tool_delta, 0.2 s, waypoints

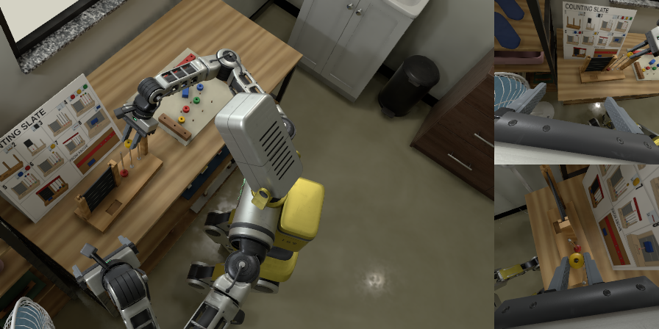R -153 1222 664, -30 88 -37, -77 0 64, 27. L -160 1046 253, -41 77 49, 77 0 64, 110. Base. Camera 2232, 17 88 44, 98 -18 0

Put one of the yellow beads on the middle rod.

R496500509499492501495 L500500500 B500500500
